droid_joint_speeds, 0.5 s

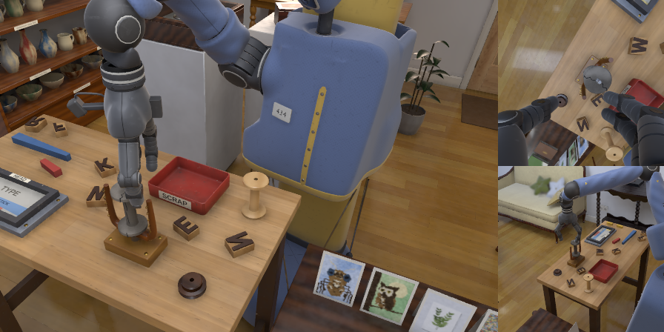R joints 144 19 -121 100 -72 48 -53, 704 -46 212, 0 0 -100, -79 -62 -1, 72, tips 0 -48 176, 15 46 178, -15 46 178. Torso joints 407. Base. Camera 1063 384 646, -69 -41 -60, -54 84 4

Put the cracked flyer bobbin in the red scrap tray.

[-0.08, 0.15, -0.01, 0.15, 0.03, -0.15, 0.32, 0.64, 0.000, 0.019, 0.000, 0.000, -0.018, 0.000, 0.000, -0.018, 0.000, 0.000, 0.000, 0.000, 0.002]
